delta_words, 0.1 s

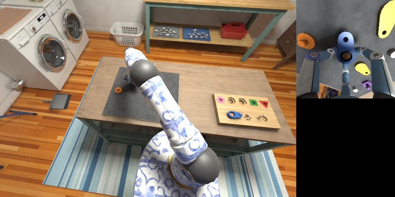R -99 716 573, -1 100 1, 100 1 1, 42, tips 0 -30 146, 27 16 146, -22 13 145. Base. Camera 777, 0 85 52, 100 0 0

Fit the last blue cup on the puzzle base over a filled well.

R right 41 up 26 near 13 ccw 3 close 15t500524490i470481483m527485484 B500500500
